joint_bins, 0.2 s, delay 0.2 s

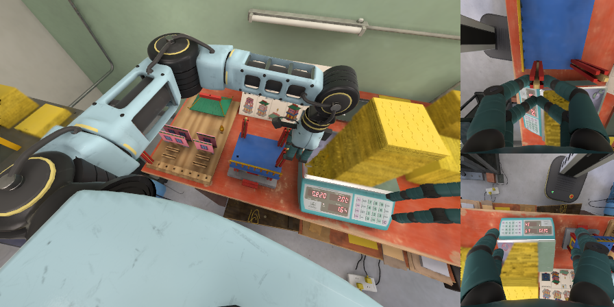R joints 150 83 -120 136 -63 105 133, 302 -282 1195, 0 0 -100, -21 98 0, 112, tips 19 -66 131, 19 66 131, -19 66 131, -19 -66 131. L joints 93 9 -92 93 -87 89 92, 411 -46 1066, -1 0 -100, 99 15 -1, 13, tips 19 14 130, 19 -15 131, -19 -6 127, -19 5 127. Torso joints 792. Base. Head 25 60. Camera 114 26 1475, 45 21 -87, 43 -91 0

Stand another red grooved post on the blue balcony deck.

128 128 128 128 128 128 128 255 128 128 128 128 128 128 128 128 128 128 128 128 127 128 127 127 127 127 127 0 128 128 128 128 128 128 128 128 128 128 128 128 128 128 128 128 128 128
